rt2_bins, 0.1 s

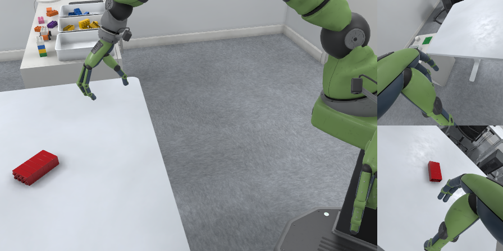R 328 -846 197, -15 9 -98, 84 -51 -17, 94, tips 15 -14 144, 23 95 144, 6 96 144. L 514 -81 272, 0 0 -100, -100 0 0, 85, tips 15 28 141, 15 -110 144, 6 -34 81. Camera 1078 -101 759, -70 -43 -57, -52 86 -1

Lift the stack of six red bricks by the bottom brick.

0 135 124 122 126 128 114 50 128 128 128 128 128 128 128 128 128 128 128 128 128 128 128 72 128 128 128 128 128 128 128 128 128
